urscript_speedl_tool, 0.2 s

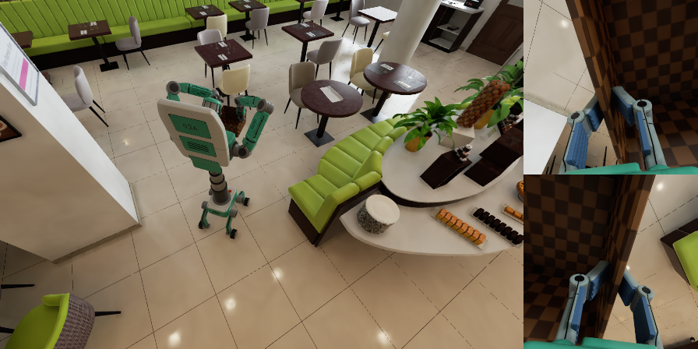R -163 1291 1622, 0 100 0, 96 -1 -28, 6. L -383 1292 1688, -1 100 0, 96 1 -28, 6. Base. Camera 2427, 1 79 61, 100 -2 0

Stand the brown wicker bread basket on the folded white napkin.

speedl(in_tool([-0.001, 0.001, 0.002, 0.00, 0.00, 0.00]), a=5) # right
rq_move(254) # right
speedl(in_tool([-0.001, 0.001, -0.004, 0.00, 0.00, 0.00]), a=5) # left
rq_move(255) # left
set_base([0.055, 0.006, -0.02])
